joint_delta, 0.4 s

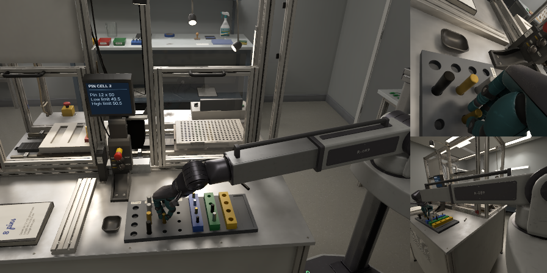R joints 5 86 255 -30 -62 56, 859 -147 944, 0 0 -100, 60 -80 0, 4, tips 15 38 121, 24 57 122, 6 56 123, -8 30 74, -17 31 65. Torso joints 697. Base. Camera 1042 682 1718, -32 -81 -49, -94 35 2

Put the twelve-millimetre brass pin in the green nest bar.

R500513497504488492496t501507498i499497499m500497499r500498494l501500496 B500500500
